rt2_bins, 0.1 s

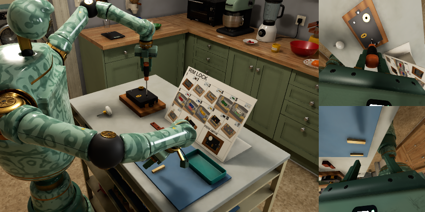R 461 -140 99, -47 34 -82, -58 -82 -1, 70. L 465 398 239, -1 -1 -100, 98 -19 -1, 28. Base. Camera 421 -904 797, 7 85 -52, 100 -8 0

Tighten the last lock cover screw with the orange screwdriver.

0 128 128 128 128 128 128 92 128 128 126 127 126 136 255 128 128 128
